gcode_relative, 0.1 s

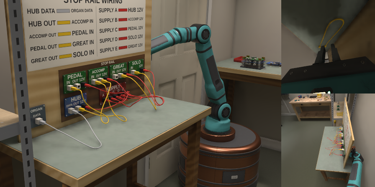R 930 -248 926, 73 20 -65, -26 97 0, 20. Base. Camera 2196 860 1374, -78 -57 -27, -59 81 1

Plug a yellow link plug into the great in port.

G91 G1 X0.4 Y0.3 Z-0.5
